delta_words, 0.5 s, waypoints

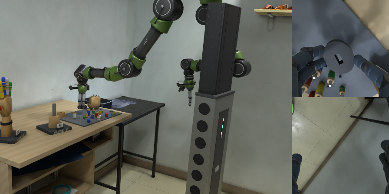R 298 419 1943, -4 87 49, -34 -48 81, 126, tips 0 -75 146, 12 74 147, -12 74 147. L -377 490 1812, 0 100 0, -13 0 99, 44, tips 0 30 145, 12 -33 147, -12 -30 147. Base. Camera 552, 1 22 98, 100 -7 0

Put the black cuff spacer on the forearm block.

R right 0i500500500m500500500 L left 33 up 78 near 116 tipnear 1 ccw 5 close 15t500483496i500516496m500514496 B500500500
